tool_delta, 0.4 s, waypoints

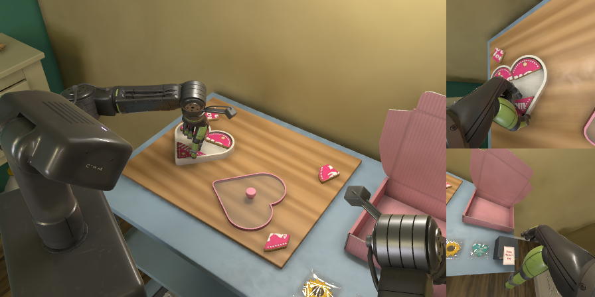R 293 615 373, 0 100 1, 88 -1 47, 96, tips 15 -12 123, 21 106 124, 4 106 125, -13 107 122, -28 104 102. L -90 860 970, -19 94 -29, -17 -32 -93, 26, tips 15 -19 124, 15 -75 125, 6 -43 74, -10 -41 63, -22 -40 57. Base. Camera 903, -1 66 75, 100 1 0

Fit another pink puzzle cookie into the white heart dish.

R500500500 L504505487501500501536t500525500i500476500m500500501r500500502l500500502
